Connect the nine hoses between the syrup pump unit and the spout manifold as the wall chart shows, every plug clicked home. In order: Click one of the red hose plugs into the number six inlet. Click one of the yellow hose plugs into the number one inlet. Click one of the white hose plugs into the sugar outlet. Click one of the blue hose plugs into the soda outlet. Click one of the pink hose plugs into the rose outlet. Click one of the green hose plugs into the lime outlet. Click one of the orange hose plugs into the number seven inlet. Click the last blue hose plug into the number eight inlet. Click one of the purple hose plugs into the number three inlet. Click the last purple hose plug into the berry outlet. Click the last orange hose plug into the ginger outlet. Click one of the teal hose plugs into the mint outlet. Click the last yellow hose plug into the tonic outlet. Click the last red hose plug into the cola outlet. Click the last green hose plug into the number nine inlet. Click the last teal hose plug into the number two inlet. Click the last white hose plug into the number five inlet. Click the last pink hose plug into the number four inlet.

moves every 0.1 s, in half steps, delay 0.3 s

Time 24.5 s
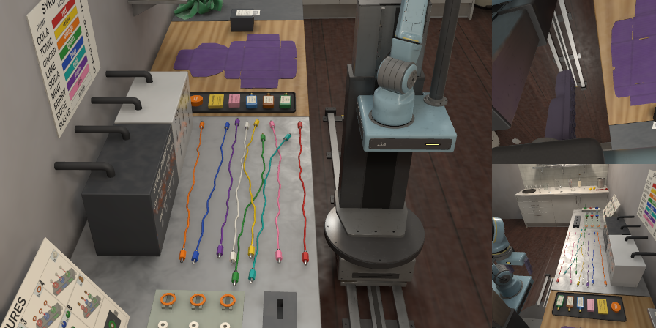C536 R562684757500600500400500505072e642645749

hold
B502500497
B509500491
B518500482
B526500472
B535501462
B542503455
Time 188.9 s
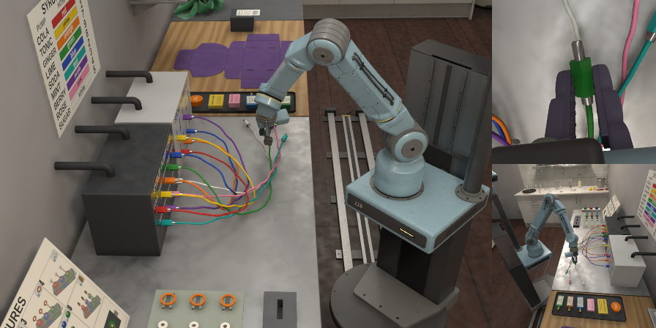C536 R503765665485591539593500537014e551658609

R452500519500464500500
R453504521498464501500
R453502521498462501500
R452502522501462502500
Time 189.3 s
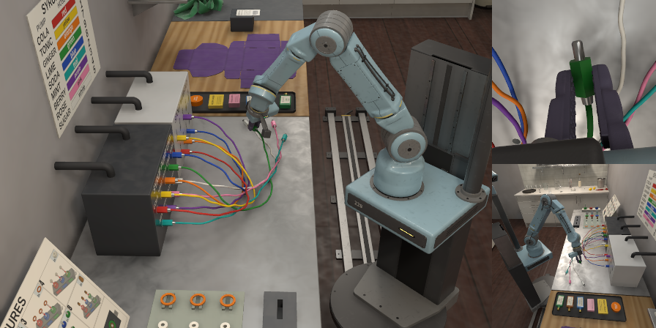C536 R493763667475591534580499560014e552657619

R453504521501464502500
R453504521498464501500
R454504523498464501500e503520579
R453504521500464500500e502524577
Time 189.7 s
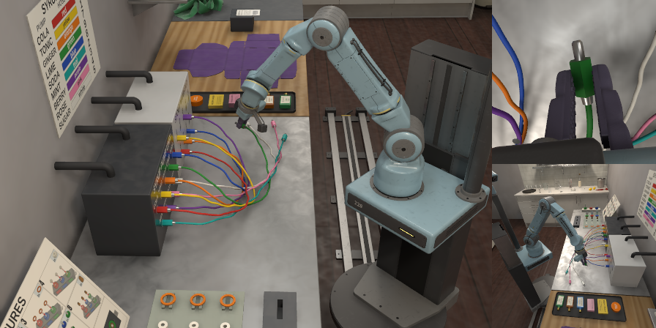C536 R483764672467591526560499580014e551660633

R453506518500464500500
R453508518500464500500
R452510517498464501500
R450512514498464501500
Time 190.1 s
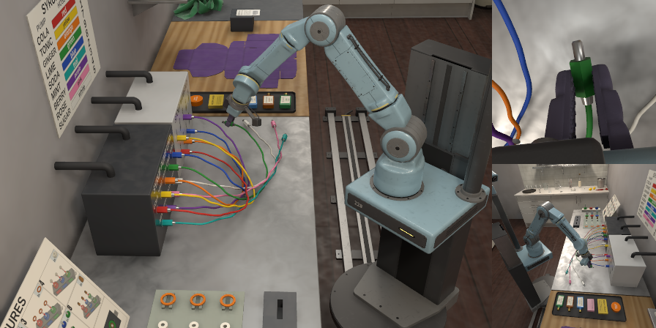C536 R473765676461591516536500593014e551665649

R451514512500468503500
R452516509501476502500
R456516506500486500500
R466514501
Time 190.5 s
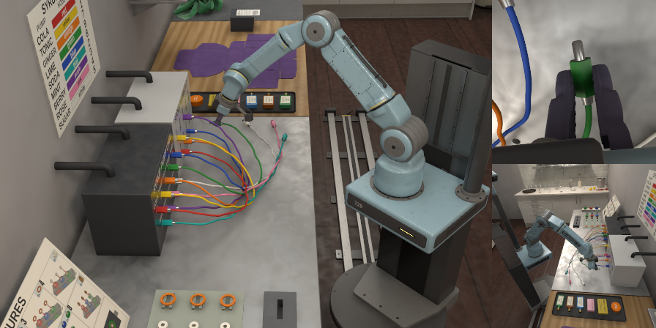C536 R461768680458591504509500600014e549674662

R483508501
hold
hold
hold
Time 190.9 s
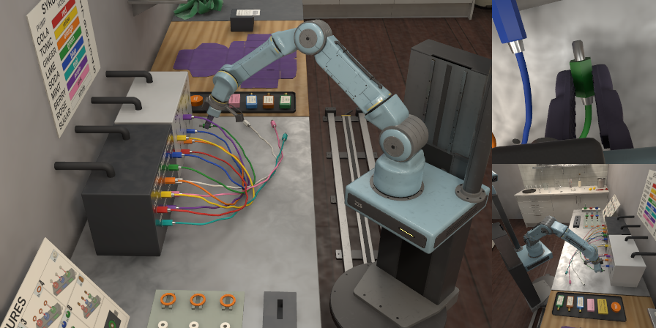C536 R455770680458591502504500600014e545681665

hold
hold
hold
hold
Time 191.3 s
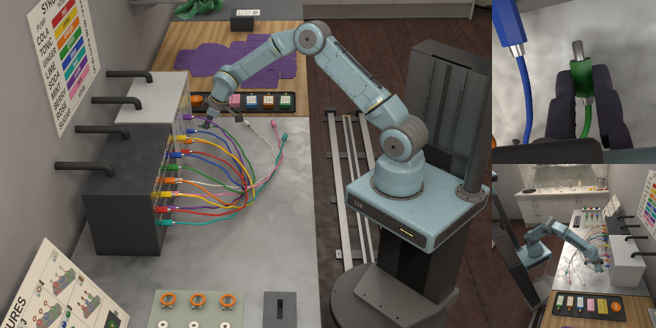C536 R455770680458591502505500600014e545681665

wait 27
R489496511500498500500
R477494520
R474494522
R475494520501498502500
R477494516
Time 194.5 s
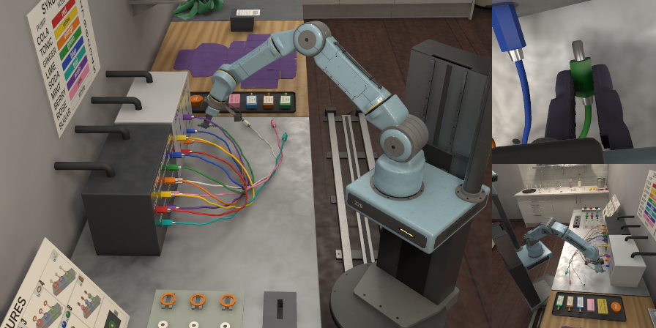C536 R453769683458591501504500600014e544683666

R477498510
R480498503
R480500500
R480500500
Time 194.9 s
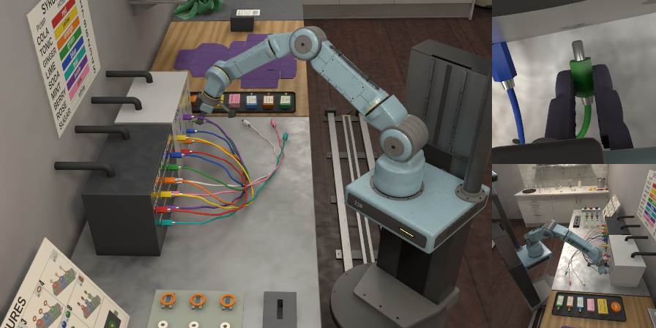C536 R447768686457590502503500600014e541687667

R479500499
R477500500
R477500500
R477500500
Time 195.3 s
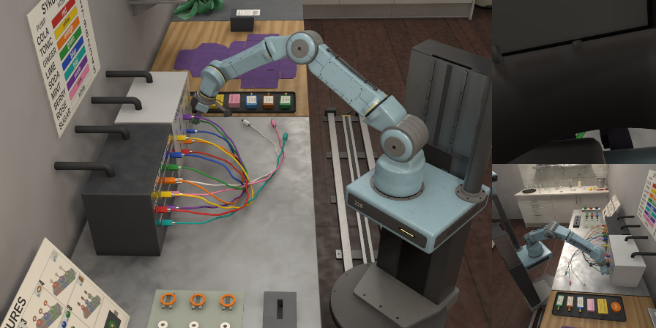C536 R444768686458591502503500600014e538690666

hold
R492500499
R499500498
R502500499
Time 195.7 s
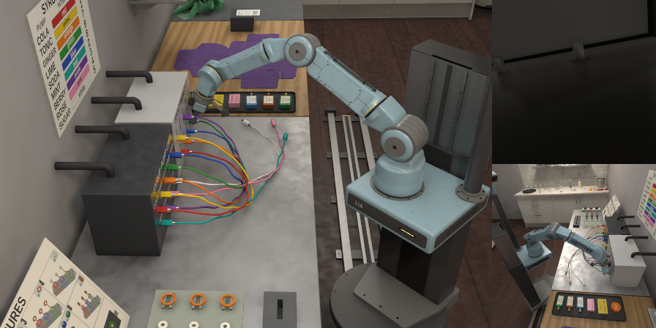C536 R443768686459591502504500600014e537692666

hold
hold
R502500499498500501516
hold
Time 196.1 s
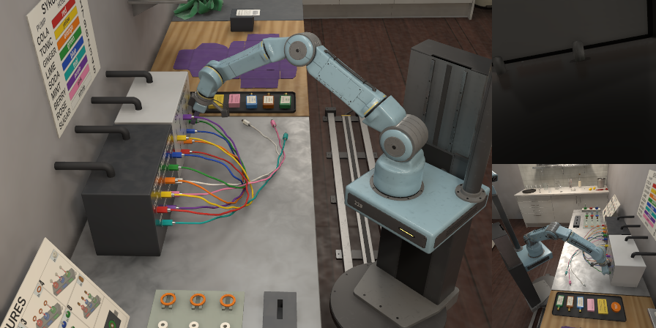C536 R443768686457590502503499600014e538691666

hold
hold
R502498499
R509484495
R521470494
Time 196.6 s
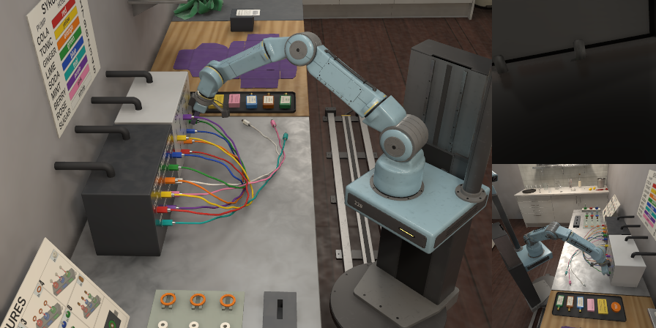C536 R443768686457590501503500600030e538690666

R540466497500510500500
R556470500500520500500
R560476499500530500500
R558484496499536498500
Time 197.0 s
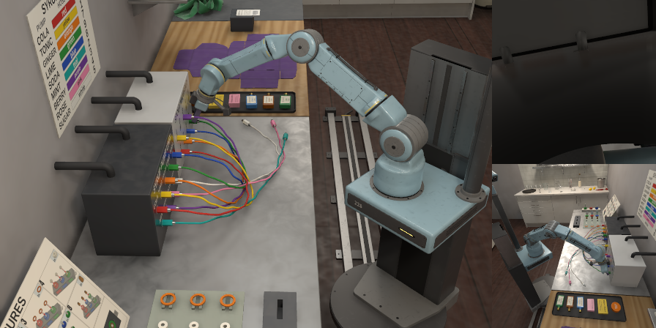C536 R446764685457590502504500600030e542684665

R554492491499538498500
R554496491502538499500
R553498490502538499500
R551502488499538498500
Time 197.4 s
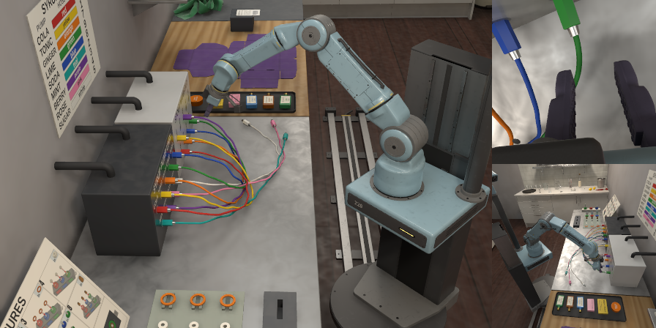C536 R459760685459590511527501596030e548672656

R551504488499538498500
R551506488500538500500
R552506485502538499500
R553506487502538499500
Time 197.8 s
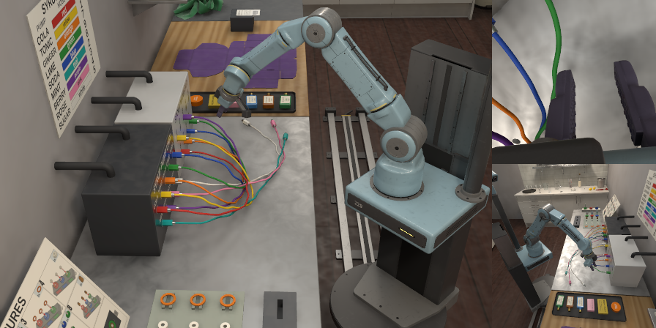C536 R471760682464590522554501584030e549664644

R552506485500538500500
R553508487499538498500
R553508487499538498500
R553506487502538499500
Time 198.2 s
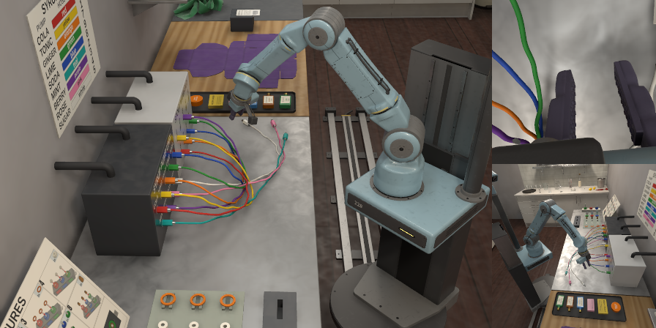C536 R482761680472590532575500566030e549661631

R554506488502538499500
R554506488499538498500
R554508488499538498500e503496468
R553508487500538500500
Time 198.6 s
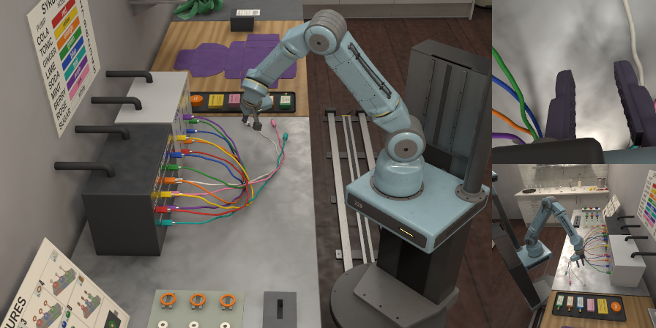C536 R494762677482590539591500542030e549659620

R553510487500536500500
R554512488500536500500
R553516490500536500500
R547520489499532498500
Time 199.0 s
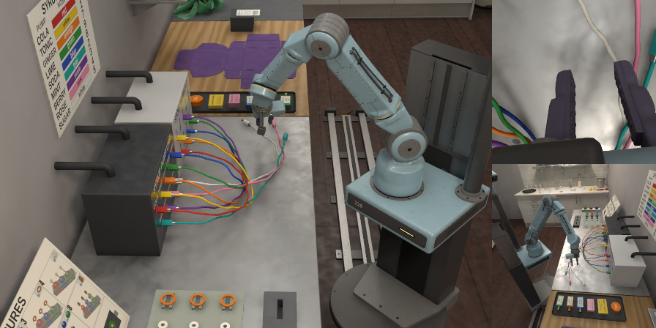C536 R505764674494591542599501514030e549659613

R538528491500522497500
R528532494502512499500
R513522497500504500500
R504508499
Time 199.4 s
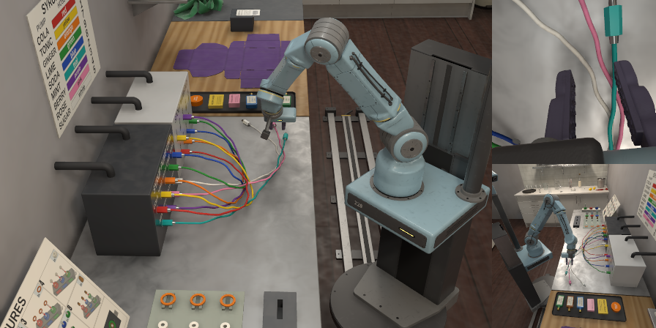C536 R516768672504591542599500489030e547661608

hold
hold
R506504521500500500493
R511510544497500500500
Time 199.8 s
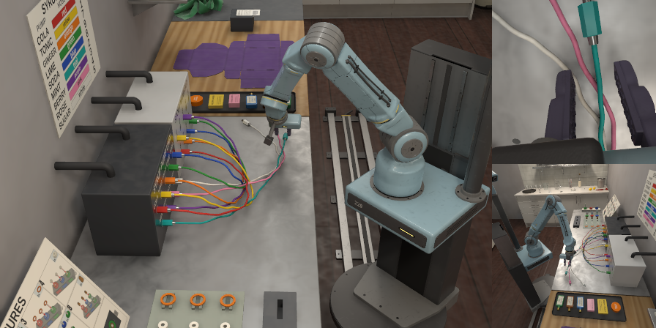C536 R519772671506591542599500486030e546662608

R515514559
R516516556497500500500
R513524543498500501500
R509530528498500501500
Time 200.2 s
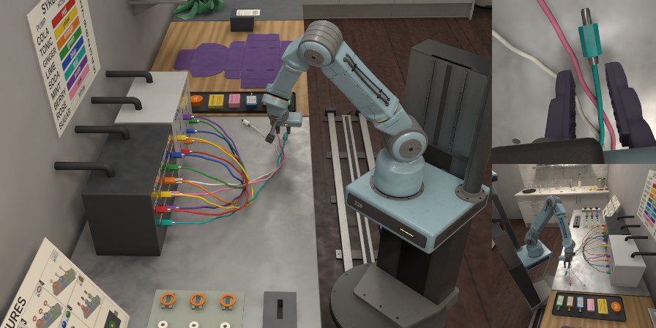C536 R522774680506591541599500486023e544663615

R504532512
R501532502
R499520488
R497508477
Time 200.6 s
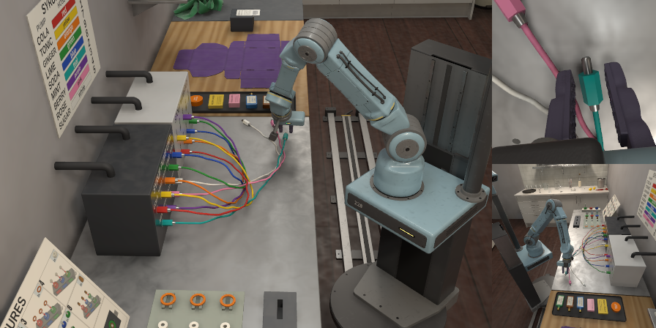C536 R523780685506592540599500486023e541666623

R498500474
R497500477
R497500487
R499500496
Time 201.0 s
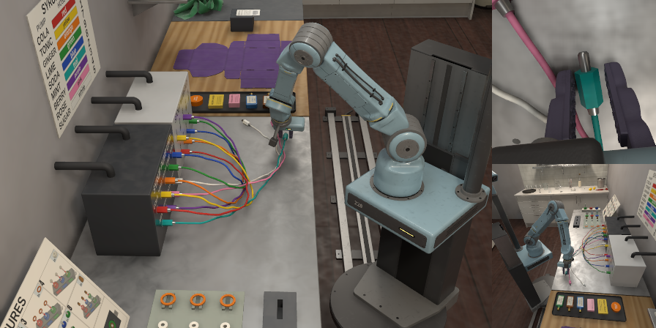C536 R523782682506592540599500486023e539668621

hold
R500500500500500500477
hold
R500500500
hold
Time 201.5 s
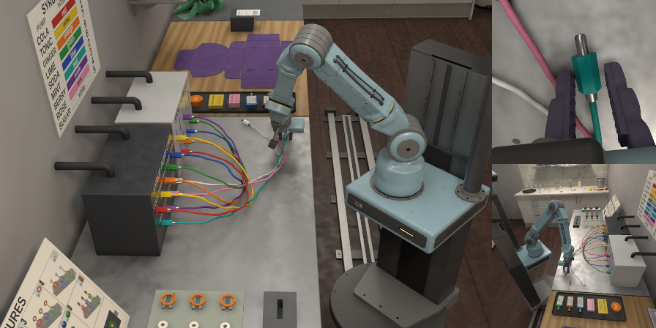C536 R522782680506592540599500486023e539668619

hold
hold
hold
hold
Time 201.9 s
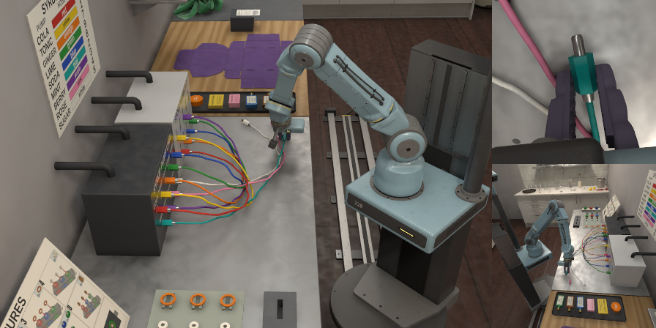C536 R522782680506592540599500486016e539668619

R500476500500498500500
R499452498500492500500
R495438494500482500500
R488438491500472500500
R478440484500466500500
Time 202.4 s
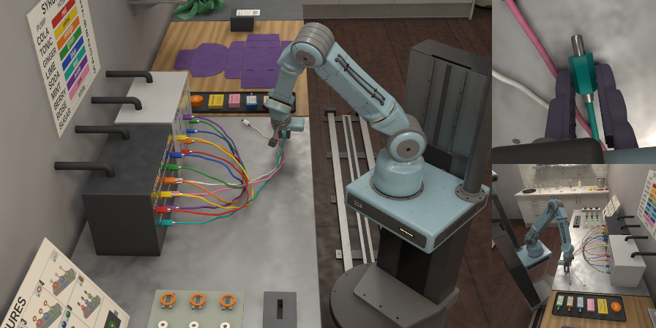C536 R522777680504592540599500489016e543664618

R470446478500464500500
R459456473502462499500
R453464468503462500500
R447474465501462502500
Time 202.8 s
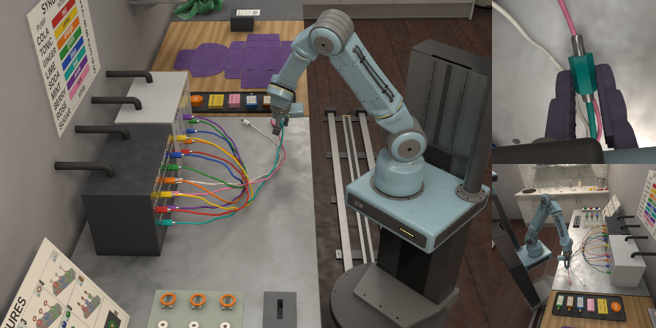C536 R517763676494592540599500516016e555655616

R445480462500462500500
R445482464500462500500
R445484462500464500500
R445486462498464501500
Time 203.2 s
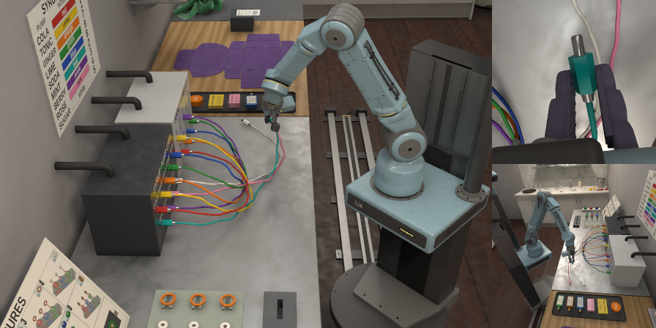C536 R505757668483591537590499543016e559652616

R445486462498462501500
R446484463501462502500
R446484463501462502500
R445486462500462500500e498504527
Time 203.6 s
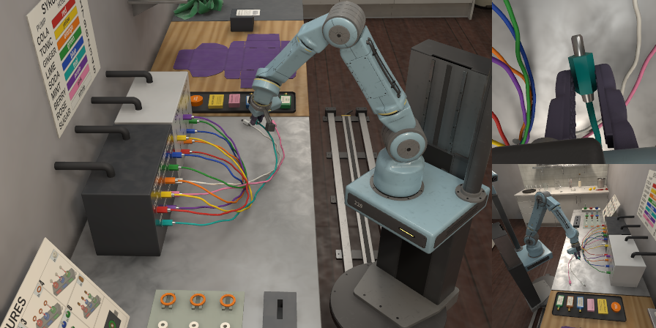C536 R495755661474591531577500564016e561652618

R446486463500464500500
R446486463498464501500
R446486463498462501500
R446486466501462502500
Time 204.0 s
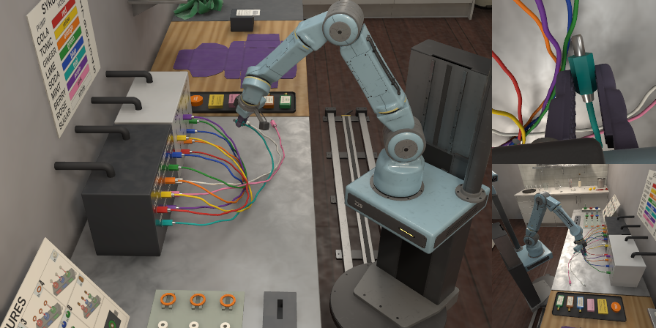C536 R483751653466591524556499583016e560652622

R444488467501462502500
R444494470498464501500
R440500475498464501500
R440506481498468501500
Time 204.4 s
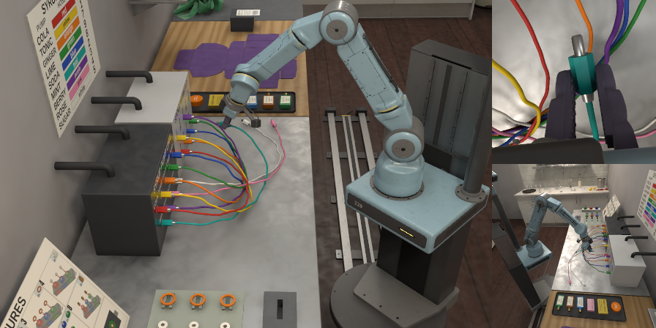C536 R471749645460591513531499595016e557655628

R441510485500472500500
R451512492500484500500
R462514497
R479508499
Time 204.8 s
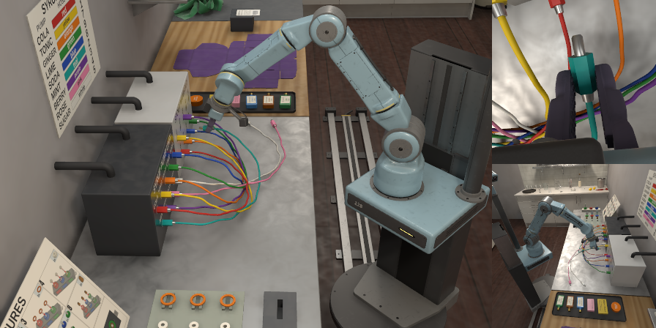C536 R458749641458591503507500600016e550661635

hold
hold
hold
R493498511
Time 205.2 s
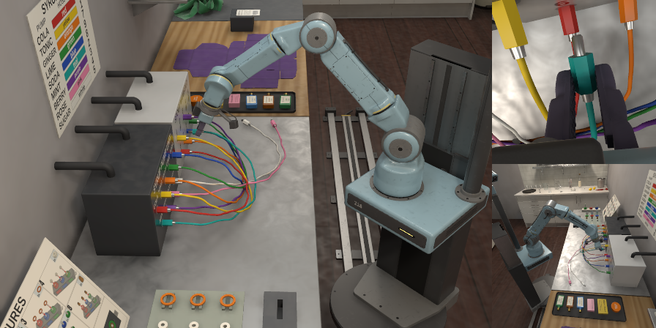C536 R453751641458591502505500600016e546665636

R483496521
R478498524
R477498520500498500500
R479496512
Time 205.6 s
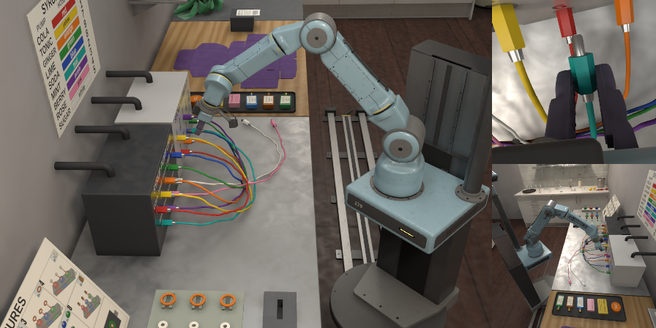C536 R451751643458591502505500600016e545666637

R479498506
R481500502
R483500501
R483500501
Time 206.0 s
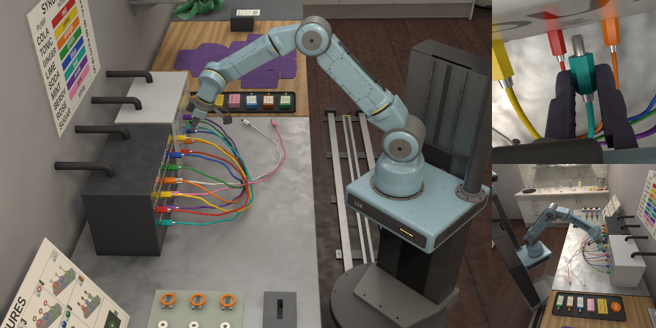C536 R447750646458591502504500600016e542669639

R480500500
R477500500
R477500500
R477500500
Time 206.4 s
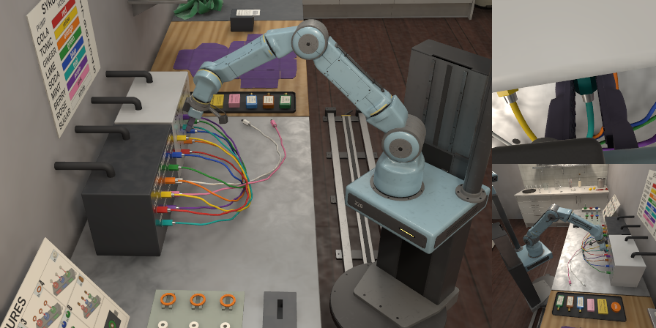C536 R444750646459591502504500600016e539672639

R487500500
R494500499
R502500499
hold
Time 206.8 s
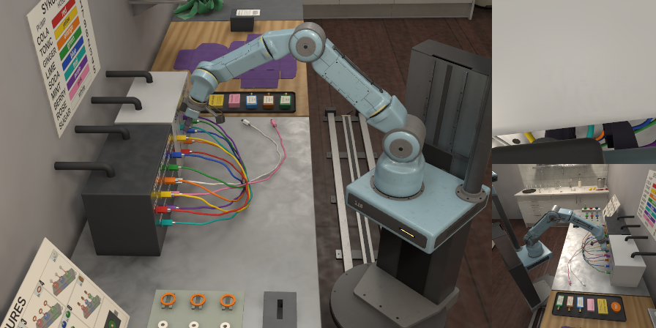C536 R442750646459591502504500600016e538673639

hold
R502500499500500500514
hold
hold
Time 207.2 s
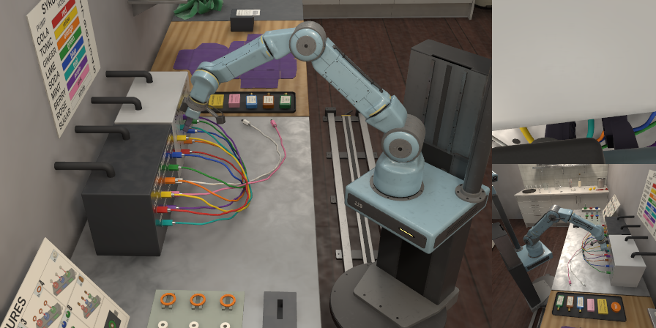C536 R443750646458591502504500600016e539672639

hold
hold
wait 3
R503496500
R509484495
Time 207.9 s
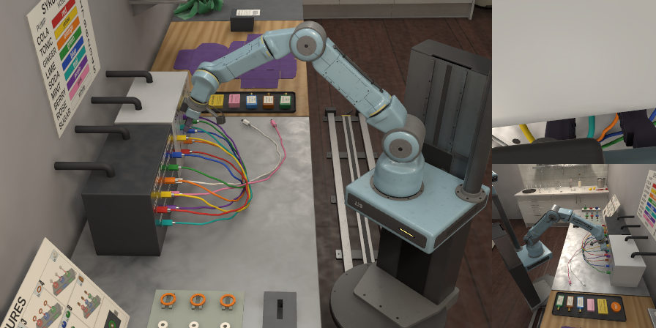C536 R443750646458591502504500600030e539672639

R521468494
R542456498500506500500
R563458510500514500500
R576476533500522500500
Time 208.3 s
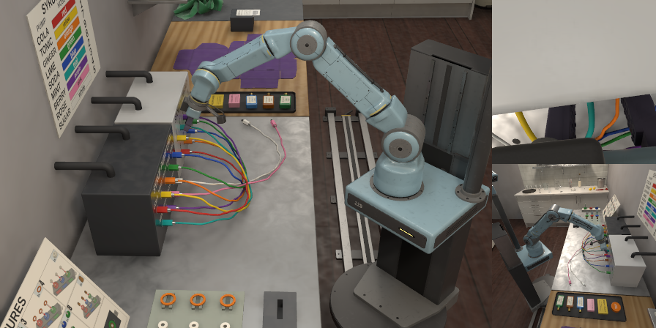C536 R444748645458591502504500600030e541669638

R578500556500528500500
R575520574499532498500e541474511
R570530580500532500500e528484516
R565536584500532500500
